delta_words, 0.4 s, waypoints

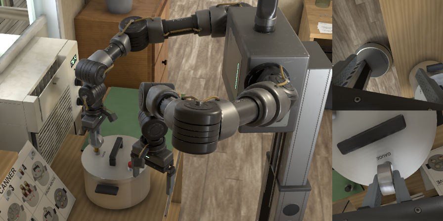R -234 1115 1433, 0 100 0, -33 0 -95, 21. L -19 964 1052, 0 100 0, -80 0 59, 110. Base. Camera 1334, 1 56 83, 100 -2 0

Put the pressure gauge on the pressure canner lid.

R down 1 tipaway 0 open 48 L away 1 cw 1 B500500500
